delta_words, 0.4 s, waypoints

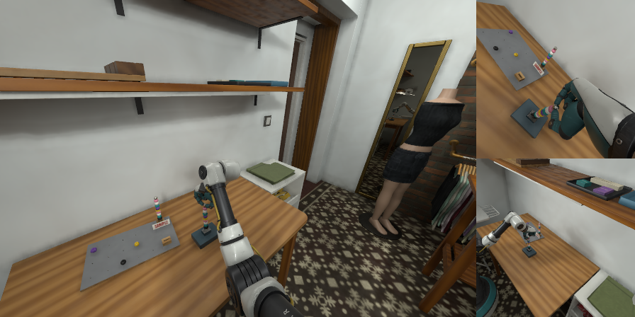R -124 459 546, 0 100 -1, -83 0 55, 4, tips 16 32 107, 18 57 108, 7 45 64, -10 43 57, -22 42 52. Base. Camera 628, 1 40 92, 100 -3 0

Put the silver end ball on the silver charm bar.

R right 2 near 1 cw 44 close 4t501502499i501495497m500500500r500500500l500500500 B500500500
